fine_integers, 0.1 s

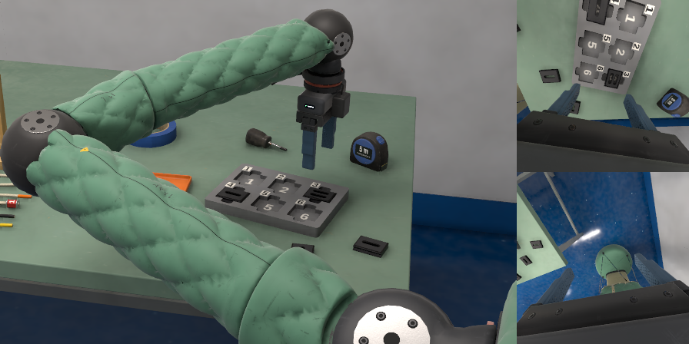R 541 39 300, 0 0 -100, 0 -100 0, 110. L 661 486 122, 1 0 -100, 99 -10 1, 80. Camera -640 161 784, 84 28 -47, 33 -94 2
54125,3883,30013,31391,-11,-36,11000,66100,48563,12212,23296,21046,89,7984

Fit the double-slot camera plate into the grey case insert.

54165,3905,30003,31401,-8,-26,11000,65561,48571,13854,23324,21058,64,7984
